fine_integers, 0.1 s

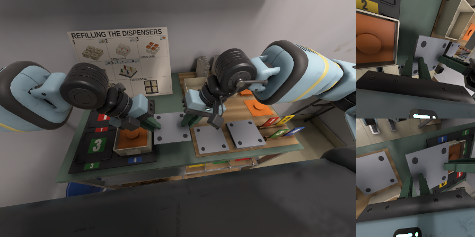R 396 -71 964, 1 42 -91, 1 91 42, 17. L 397 40 964, 0 -50 -87, -1 -87 50, 15. Base. Head -8 55. Camera 184 -10 1303, 57 -8 -82, -14 -99 0
39613,-7113,96382,106,30634,6777,1725,39728,3986,96367,26170,-93,-13,1460,0,0,0,-1377,9585

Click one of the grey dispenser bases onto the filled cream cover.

40337,-1174,96380,72,30581,6967,1619,40376,9497,96333,26120,-109,-8,1352,-2,6,1,-1375,9583
